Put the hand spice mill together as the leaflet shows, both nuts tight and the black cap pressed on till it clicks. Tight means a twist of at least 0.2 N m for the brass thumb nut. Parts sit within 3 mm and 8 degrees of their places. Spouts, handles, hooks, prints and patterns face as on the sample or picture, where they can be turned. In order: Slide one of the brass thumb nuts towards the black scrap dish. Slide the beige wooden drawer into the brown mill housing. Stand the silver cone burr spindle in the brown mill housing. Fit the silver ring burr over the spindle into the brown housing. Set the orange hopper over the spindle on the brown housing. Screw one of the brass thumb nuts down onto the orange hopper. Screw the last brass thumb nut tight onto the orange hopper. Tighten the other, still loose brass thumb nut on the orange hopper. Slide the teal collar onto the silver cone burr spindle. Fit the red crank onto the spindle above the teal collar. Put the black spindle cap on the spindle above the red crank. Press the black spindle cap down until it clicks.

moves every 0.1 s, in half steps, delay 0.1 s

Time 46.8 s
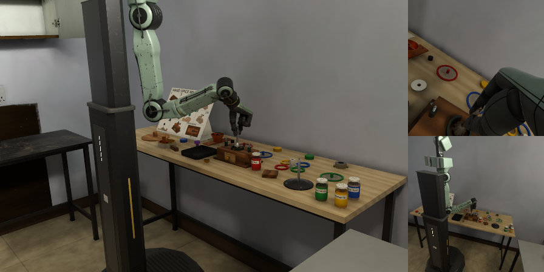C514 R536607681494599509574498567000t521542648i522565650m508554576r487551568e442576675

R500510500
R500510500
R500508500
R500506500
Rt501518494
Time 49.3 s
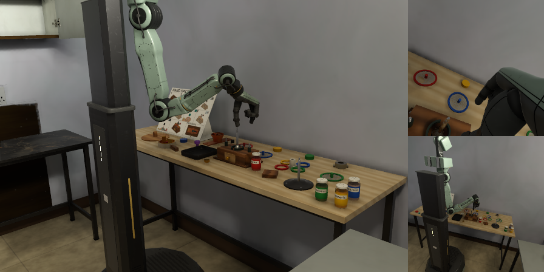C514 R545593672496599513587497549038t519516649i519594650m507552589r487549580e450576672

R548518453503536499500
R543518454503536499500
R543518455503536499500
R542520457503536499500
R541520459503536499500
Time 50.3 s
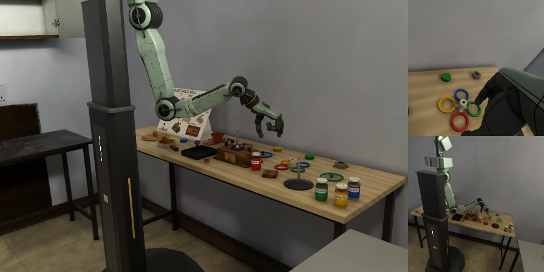C514 R569603648507598519598496483037t519518649i519595650m507552589r487549580e458574668

R541518461503536499500
R541518461503536499500
R541518461501536498500
R541518459501536498500
R542520457503536499500
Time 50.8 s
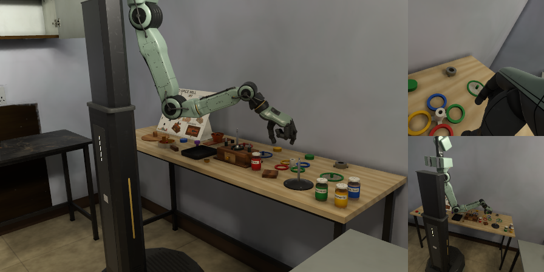C514 R581607636514597519587497450037t519518649i519595650m507552589r487549580e465572666

R545520456503536499500
R547522455503536499500
R550522454502536501500
R550522452502534501500
R551522450503532499500
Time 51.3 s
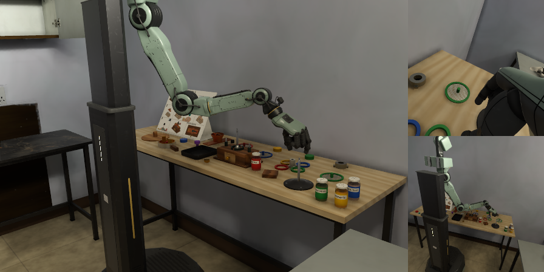C514 R594613623520597517565500424037t519518649i519595650m507552589r487549580e477568663

R544520458501526498500
R532514469498516499500
R516508484
R504502495500502500500
hold
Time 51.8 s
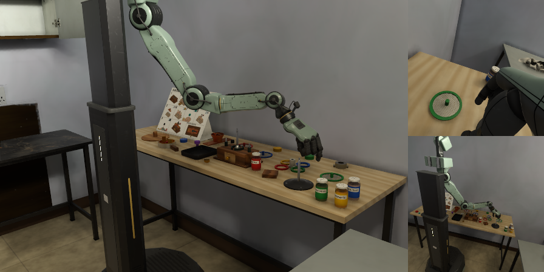C514 R603617615523596514552500415037t519518649i519595650m507552589r487549580e489561658

hold
hold
B506500500
B518500500
B531500500
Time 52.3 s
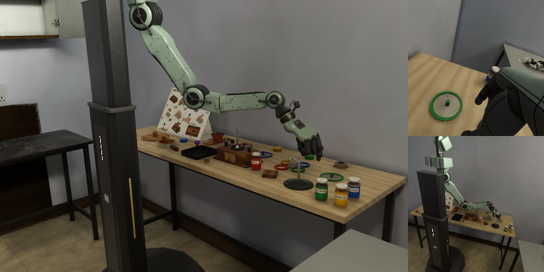C514 R604616615523596515552500414037t519518649i519595650m507552589r487549580e490561659

B541500499
B548500499
B552500499
B553500500
B552500500
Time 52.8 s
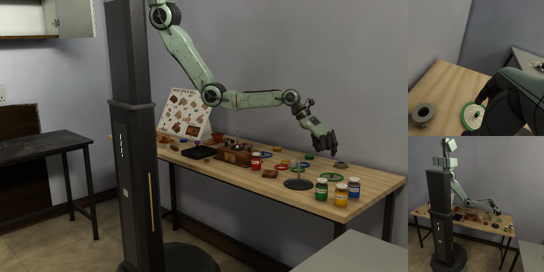C514 R625617630523596514552500414037t519518649i519595650m507552589r487549580e508561672

B547500500
B539500500
B528500500
B516500500
hold
